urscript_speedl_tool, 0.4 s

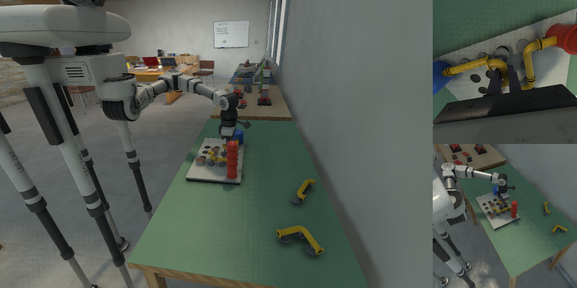R 45 459 802, 1 100 0, -24 1 -97, 15. Base. Camera 538, -2 47 88, 100 3 0

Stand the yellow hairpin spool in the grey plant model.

speedl(in_tool([-0.001, 0.002, 0.012, 0.00, 0.00, 0.00]), a=5)
rq_move(255)
set_base([0.000, 0.000, 0.000])
